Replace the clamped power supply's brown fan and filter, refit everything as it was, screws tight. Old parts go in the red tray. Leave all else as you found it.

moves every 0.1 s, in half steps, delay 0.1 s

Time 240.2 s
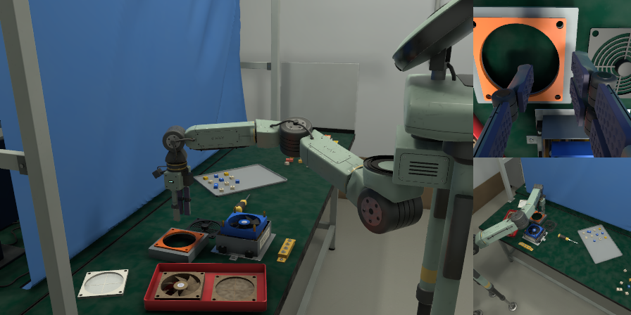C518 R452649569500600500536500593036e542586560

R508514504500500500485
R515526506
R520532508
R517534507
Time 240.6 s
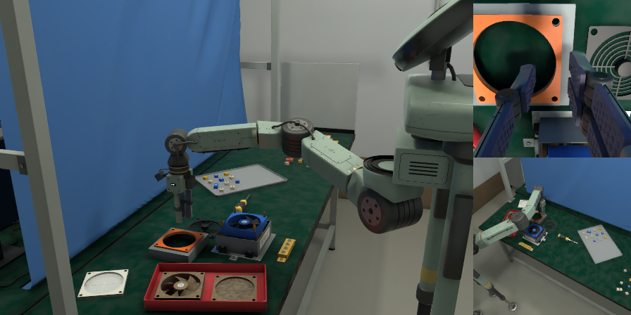C518 R455654570501600500536499593024e544587561

R512540504499502503500
R509544501
R507540502500500500500
R503530501
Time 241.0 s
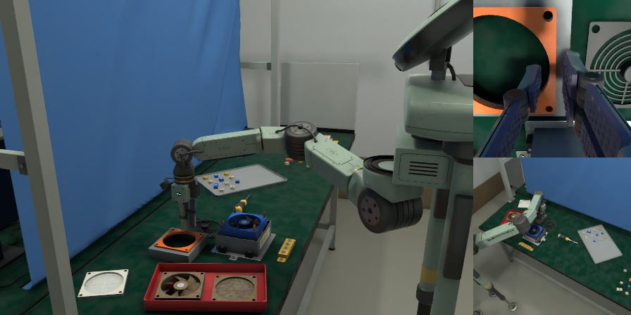C518 R457662571500600500536500593021e547591564

R500516500
hold
hold
hold
hold
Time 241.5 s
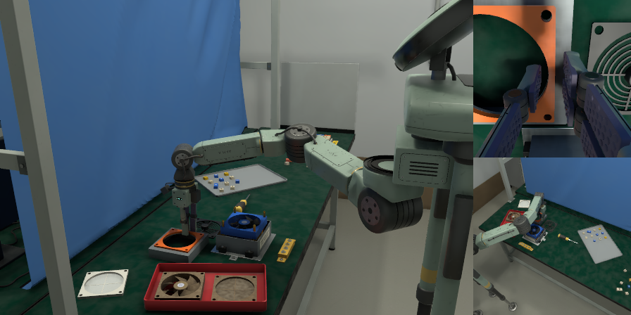C518 R457664571500600500536500593021e546592564

hold
R498498501
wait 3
R500500500500500500487
hold
hold
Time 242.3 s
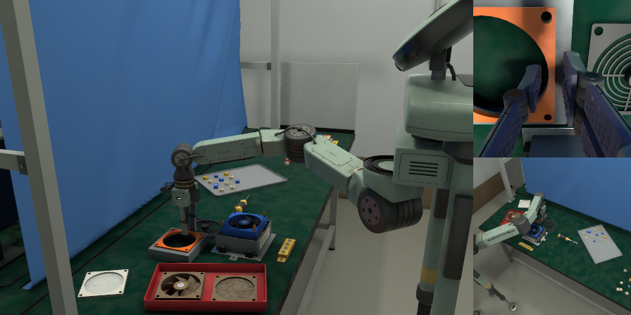C518 R457664571500600500536500593019e546592564

hold
hold
R500500500500500500497
hold
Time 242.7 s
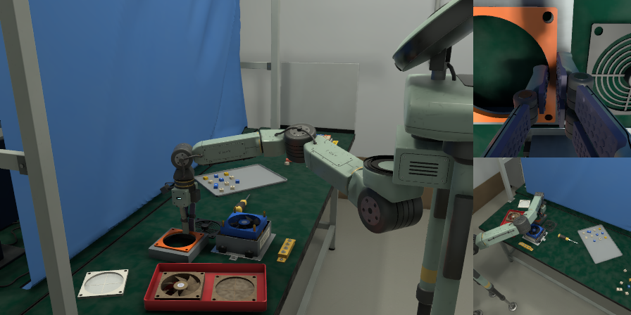C518 R457664571500600500536500593007e546592564

hold
hold
hold
R503476501
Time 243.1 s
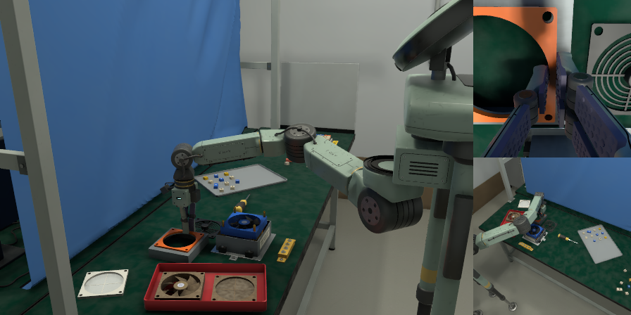C518 R457664571500600500536500593007e546592564

R509448501
R527418504
R546402506
R568400509
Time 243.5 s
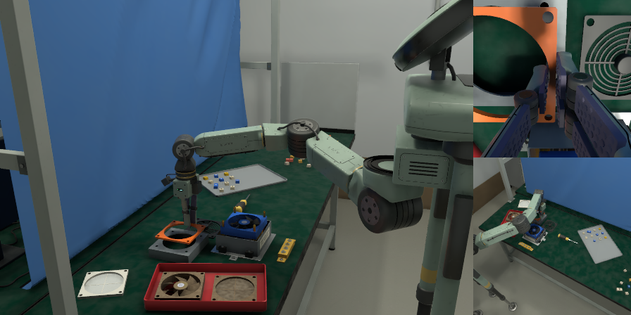C518 R460652572500600500536500593007e552583564

R585410510e585456516
R601426513e599474520
R611444516e608486519
R618470518e613510522
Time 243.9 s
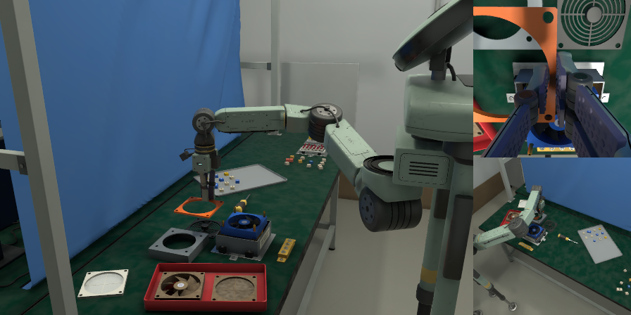C518 R479634574499600501536500593007e573576568

R622496518e616522518
R608534515e605526511
R586564511e584528506
R553570508
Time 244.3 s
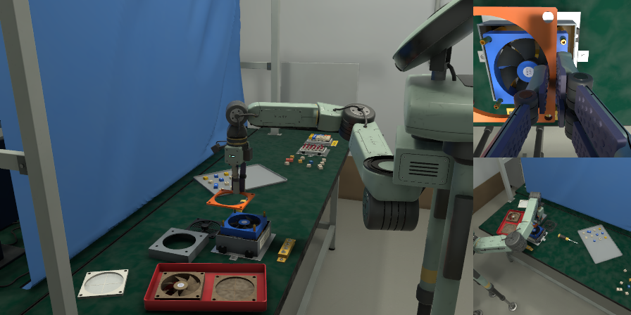C518 R503636578499600501536500593007e595581571

R524556503
R506530500499498498500
R502512499
hold
